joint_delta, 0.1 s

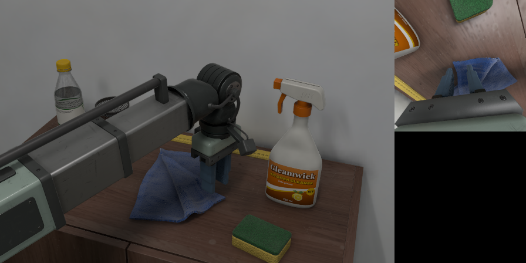R joints 56 96 106 111 0 -95 -93, 450 -592 52, 0 0 -100, -60 80 0, 32. Camera -320 -415 662, 84 -15 -53, -17 -99 1

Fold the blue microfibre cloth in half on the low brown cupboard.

R501484501501500516464500
